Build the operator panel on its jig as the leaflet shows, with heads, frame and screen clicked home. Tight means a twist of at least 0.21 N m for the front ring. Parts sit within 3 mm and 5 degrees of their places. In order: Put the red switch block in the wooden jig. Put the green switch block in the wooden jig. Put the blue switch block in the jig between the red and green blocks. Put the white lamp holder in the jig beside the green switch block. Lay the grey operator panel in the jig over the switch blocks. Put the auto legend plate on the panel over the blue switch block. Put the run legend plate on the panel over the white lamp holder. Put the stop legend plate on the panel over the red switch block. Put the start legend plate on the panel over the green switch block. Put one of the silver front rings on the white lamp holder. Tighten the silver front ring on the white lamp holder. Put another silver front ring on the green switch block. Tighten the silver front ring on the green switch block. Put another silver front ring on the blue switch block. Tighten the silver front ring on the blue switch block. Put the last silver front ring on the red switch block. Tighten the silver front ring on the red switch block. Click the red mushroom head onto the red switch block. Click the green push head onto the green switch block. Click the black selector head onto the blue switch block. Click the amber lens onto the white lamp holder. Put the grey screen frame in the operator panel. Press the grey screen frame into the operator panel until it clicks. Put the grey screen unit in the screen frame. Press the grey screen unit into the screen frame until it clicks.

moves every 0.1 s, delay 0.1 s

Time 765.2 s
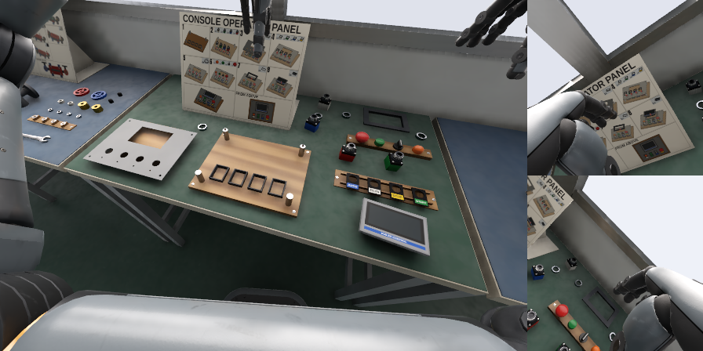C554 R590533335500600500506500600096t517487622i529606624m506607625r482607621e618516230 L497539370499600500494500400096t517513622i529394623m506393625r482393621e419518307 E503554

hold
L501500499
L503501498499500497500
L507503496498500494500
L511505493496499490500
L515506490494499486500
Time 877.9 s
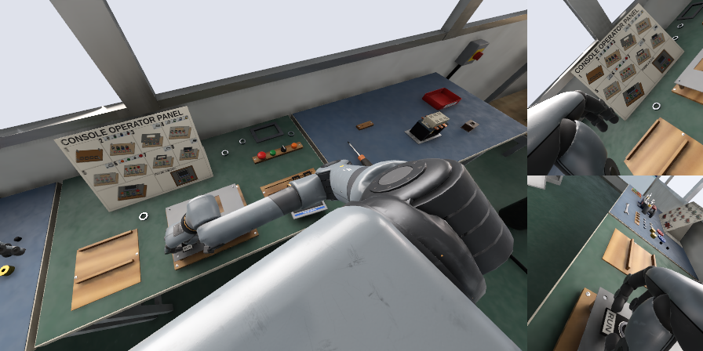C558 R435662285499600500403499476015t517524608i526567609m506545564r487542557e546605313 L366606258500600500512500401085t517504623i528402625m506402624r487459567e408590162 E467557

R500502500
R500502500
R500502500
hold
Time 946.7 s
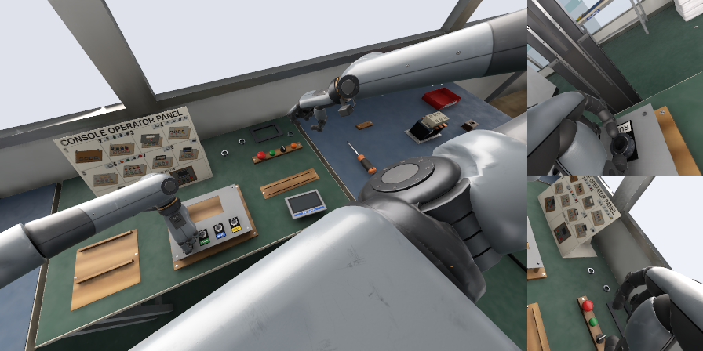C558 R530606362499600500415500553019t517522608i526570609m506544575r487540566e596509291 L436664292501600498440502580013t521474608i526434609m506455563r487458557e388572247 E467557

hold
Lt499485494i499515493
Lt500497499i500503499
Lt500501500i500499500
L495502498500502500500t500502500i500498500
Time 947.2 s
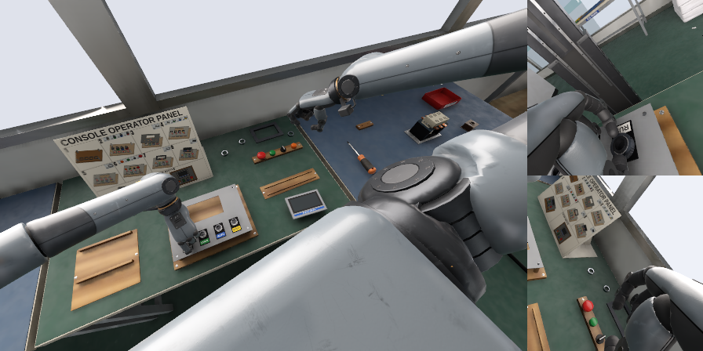C558 R530606362499600500415500553019t517522608i526570609m506544575r487540566e596509292 L437664292501600498441502580013t520474608i526434610m506455563r487458557e389572248 E467557

Lt500503500i500498500
R500500500 Lt501503500i500498500
R501500500 Lt501503500i500497500
L501500501
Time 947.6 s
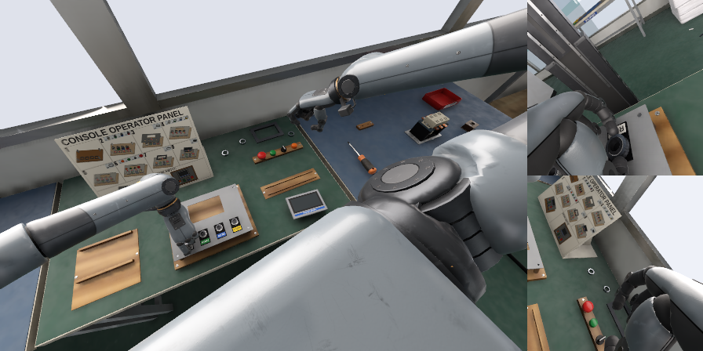C558 R531606362500600500415500553019t517522608i526570609m506544575r487540566e597509292 L436664291501600498442502581017t520477608i526431610m506455563r487458557e390572248 E467557

Lt499501500m500500502r500500501
Lt498500500m500501505r500501505
Lt497500500m500500506r500502506
Li500501499m500500506r500501506
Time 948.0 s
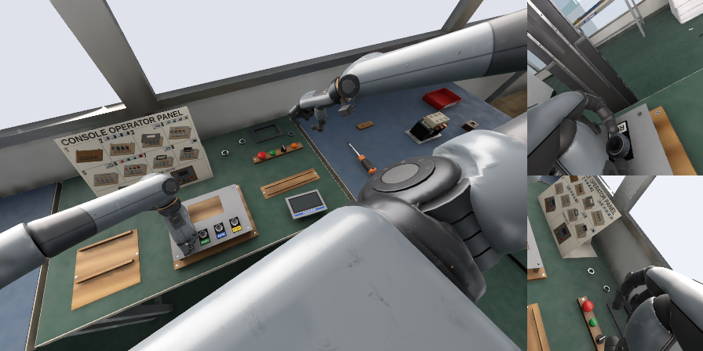C558 R531606362499600500415500553019t517522608i526570609m506544575r487540566e597509291 L436664291501600498442502581020t520479608i526429610m506455566r487458559e389572248 E467557

Lm500500506r500500505
Lm500501505r500500503
Lr500500502
R498502502500501500500t500497499i500504500 L500497500
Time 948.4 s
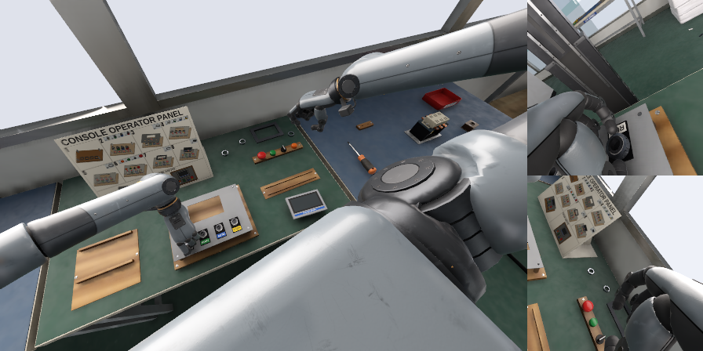C558 R531606362500600500415500553019t517522608i526570609m506544575r487540566e597509292 L436664291501600498442502581019t518479608i526430609m506456573r487460566e390572248 E467557

R493507506501503500500 L500491499
R487514512501504500500 L497486499500496500500
R480521516500505500500t501499500 L492483497500489500500
R474526520500507500500 L488481494500482500500e483484479
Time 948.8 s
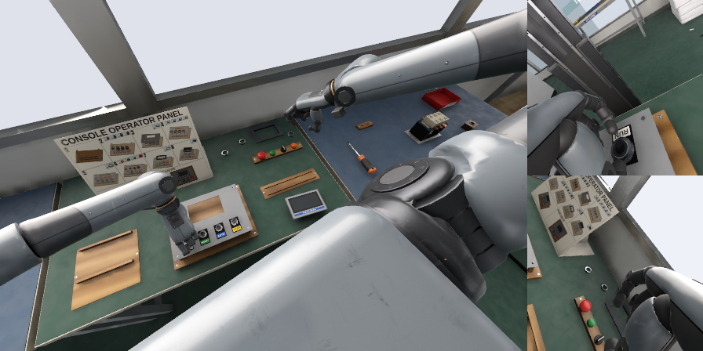C558 R528609365500600500417500556023t517519607i526574609m506544575r487540566e596510296 L436661291501600498440502580019t518479608i526430609m506456575r487460567e388570247 E467557

R469531525500509501500 L481477490500474500500
R466535529501511501500 L473474487500468500500
R464537531502512501500e496580531 L469474484500465500500
R463538532502512501500 L467474483500465500500
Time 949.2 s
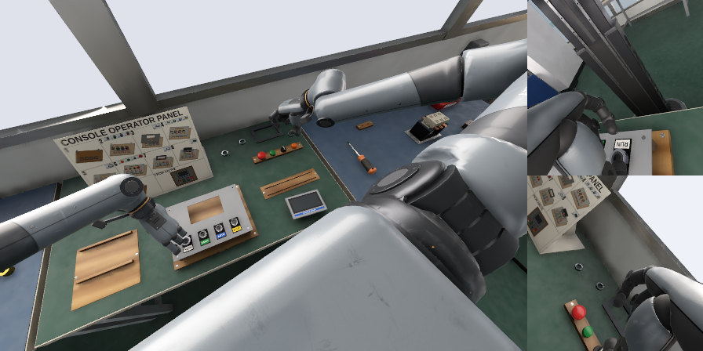C558 R515623375500600499425500566024t518519607i526574609m506544575r487540566e597533311 L427651287501600499415502553019t518479608i526430609m506456575r487460567e379562232 E467557

R463539532501512500500 L467475483500465500500
R463539532501512500500 L467475483500464500500
R463539531502511500500 L466475483500464500500e501467450
R463539531502511500500 L466475483500464500500e506467454
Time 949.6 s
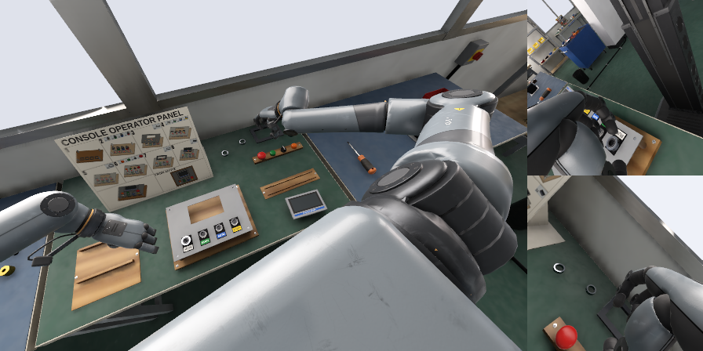C558 R499639390499600500438500579024t518519607i526574609m506544575r487540566e587565322 L413640280501600500400501501019t518479608i526430609m506456575r487460567e374550208 E467557

R462539531501512500500 L466475483500464500500e511469455
R463538530501511500500 L467476483500465500500e515470459
R466535527502510500500 L466476483500464500500
R471528523502509500500 L466475484500464500500
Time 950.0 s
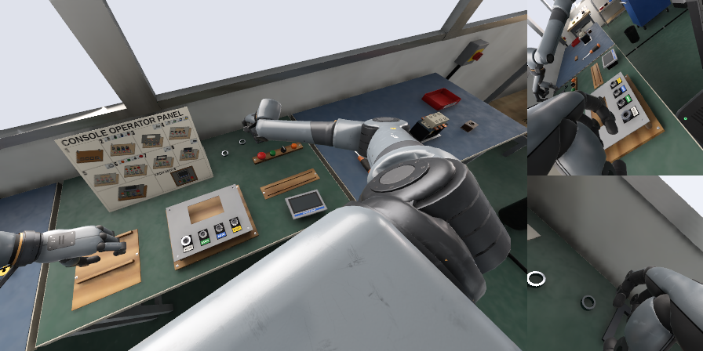C558 R483656403499600500452500588024t518519607i526574609m506544575r487540566e564584327 L398629273500600501414501449019t518479608i526430609m506456575r487460567e378535188 E467557

R479521516502506500500 L467475483500464500500
R486514511502504500500 L467475483500464500500
R494507506 L467475483500464500500
L468476483500465500500
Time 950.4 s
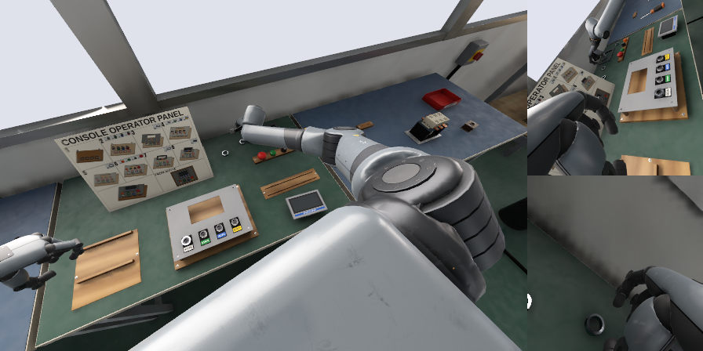C558 R474666411499600501461499592024t518519607i526574609m506544575r487540566e546590328 L383618266500600501453501412019t518479608i526430609m506456575r487460567e389523173 E467557

R500500501 L471478485499468500500
L474481487499472500500e520486488
L480486491500479501500
L486490494500486501500
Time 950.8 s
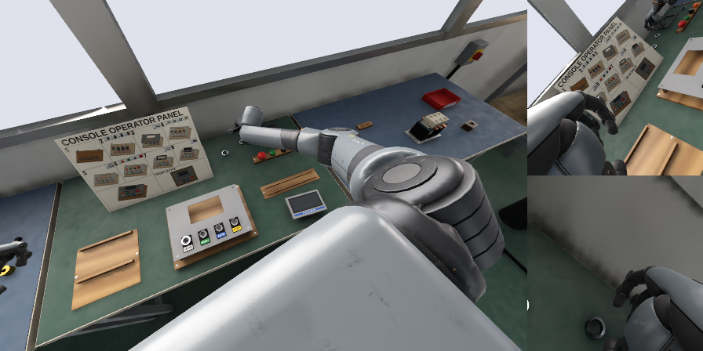C558 R473666412499600502461498592024t518519607i526574609m506544575r487540566e544590328 L371609260500600500495500400019t518479608i526430609m506456575r487460567e399515166 E467557

L493495497500493500500
L498499499
hold
hold
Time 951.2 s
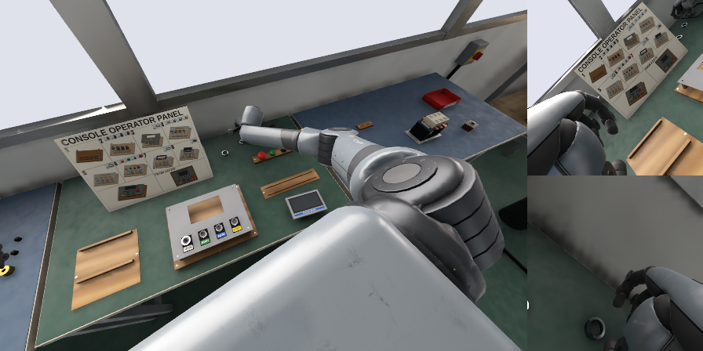C558 R473666412499600502461498592024t518519607i526574609m506544575r487540566e544590328 L366606258500600501513501401019t518479608i526430609m506456575r487460567e402513164 E467557

R498508501
R496517502499501501500
R495523502 L500500499
R496525501
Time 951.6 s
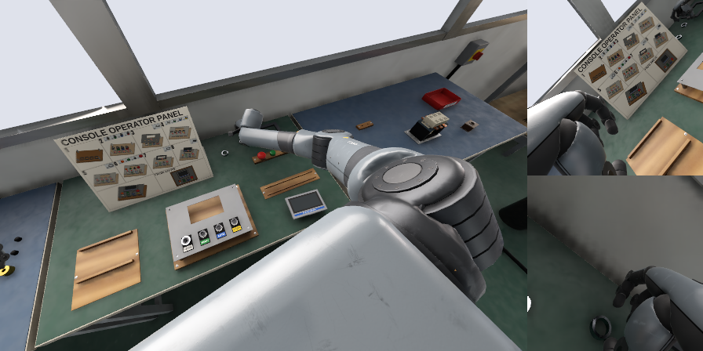C558 R472671412499600501462498592024t518519607i526574609m506544575r487540566e541591327 L366606258500600501513501401019t518479608i526430609m506456575r487460567e402513164 E467557

R499520500 L500500501
R501512500
R501505500
hold
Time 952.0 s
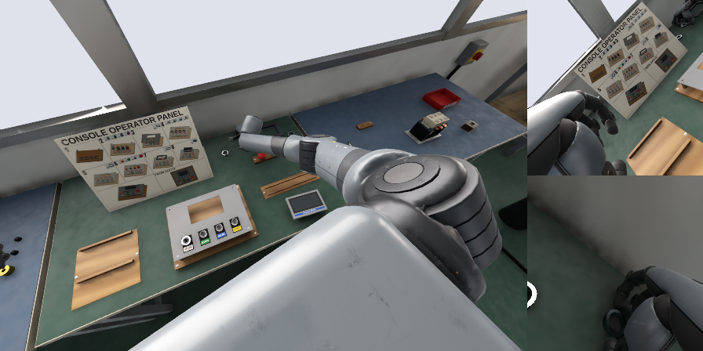C558 R471678413498600501462498592024t518519607i526574608m506544575r487540566e533593325 L366606258500600501513501401019t518479608i526430609m506456575r487460567e402513164 E467557

hold
Rt499499501i500500501
hold
R501501500t499499501
R501500500t500502501i500497501
Rt500504500i499495500
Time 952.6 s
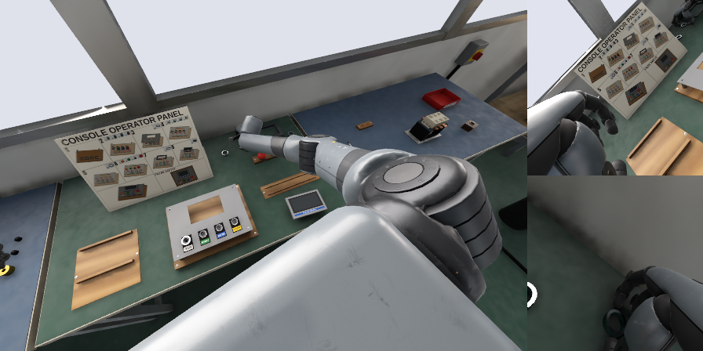C558 R471678413498600502462498592023t517519607i526574609m506544575r487540566e532593325 L366606258500600501513501401019t518479608i526430609m506456575r487460567e402513165 E467557

R501501500t500505500i499495500
Ri499495500
R500501500i499495500
Rt500502500i499495500
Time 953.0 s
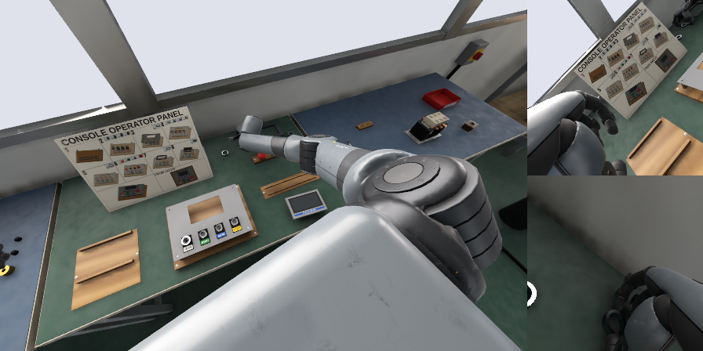C558 R471678413498600501462498592016t517523607i526568609m506544575r487540566e533593325 L366606258500600501513501401019t518479608i526430609m506456575r487460567e402513165 E467557

Rt500499500i500499499
Rt501501499i500498498m500500498r500500498
Rt501502499m500500497r500500497
Rt501503499i500496499m500500497r500500497
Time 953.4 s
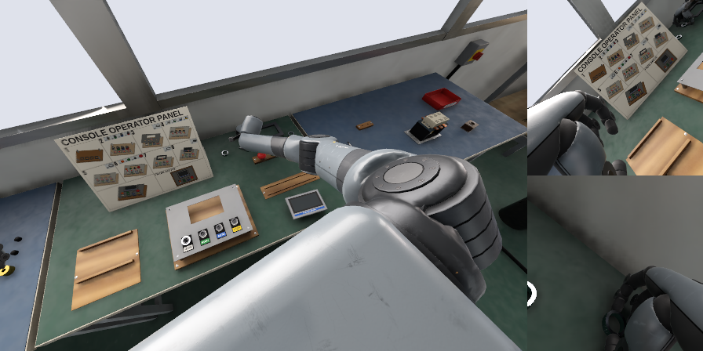C558 R471678413499600501462498592015t517524607i526566608m506544574r487541565e533593325 L366606258500600501513501401019t518479608i526430609m506456575r487460567e402513164 E467557

Rt500503500m500500497r500500497
Rt500501500i500497500m500500497r500500497
Rm500500497
Rr500501499
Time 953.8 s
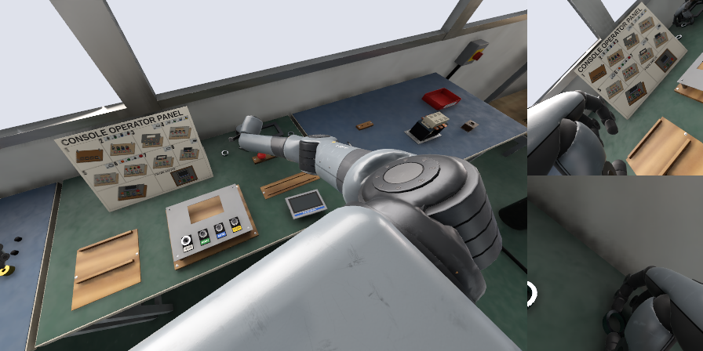C558 R471678413499600501462498592014t517525607i526566609m506544570r487541561e533593325 L366606258500600501513501401019t518479608i526430609m506456575r487460567e402513165 E467557

Rm500500498r500501499
Ri500496499
Rt500502499m500500498r500501499
Rr500501498
hold
Rm500501499
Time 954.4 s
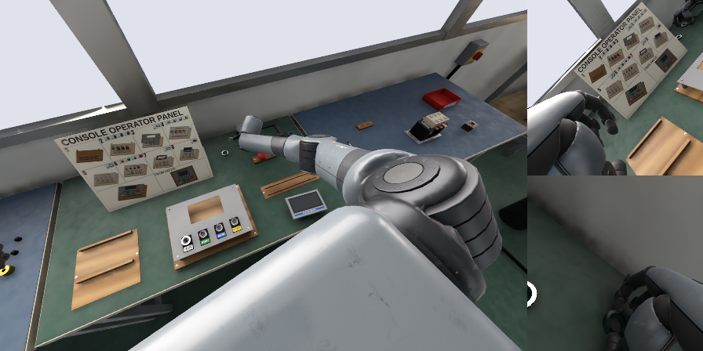C558 R471678413498600502462498592013t517525607i526566609m506544566r487542559e533593325 L366606258500600501513501401019t518479608i526430609m506456575r487460567e402513165 E467557

hold
R500500500
R500497500
R500493500t501501500
R500490500t500499500i500497499m500499501r500499501
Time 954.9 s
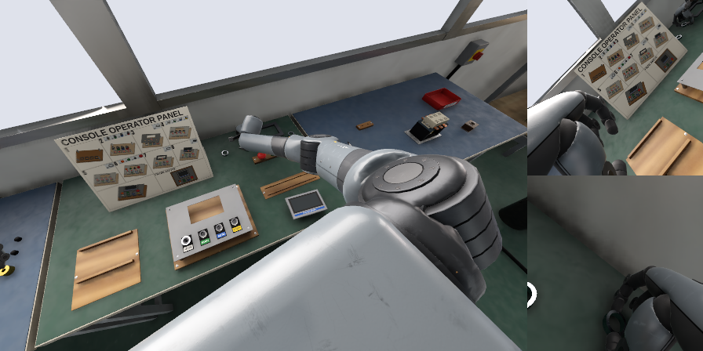C558 R472677413499600501462498592014t517525607i526566609m506545565r487542558e533593325 L366606258500600501513501401019t518479608i526430609m506456575r487460567e402513164 E467557

R500489498m500499502r500499502
R498487491e519496504
R495486481500499500500m500500502
R493486467500498500500
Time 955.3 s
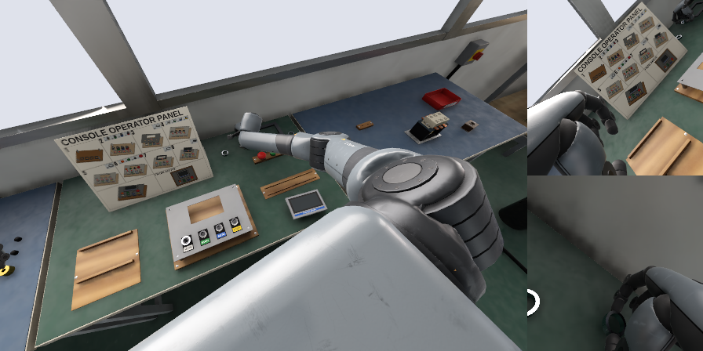C558 R471672410499600502462498592015t517524608i526566609m506544567r487541560e539592326 L366606258500600501513501401019t518479608i526430609m506456575r487460567e402513164 E467557

R491487454499498500500
R488489446499497500500t501502499r500500501
R486491441500497500500t501503499i500496498
R486493440500497500500t501504499m500500499r500500499
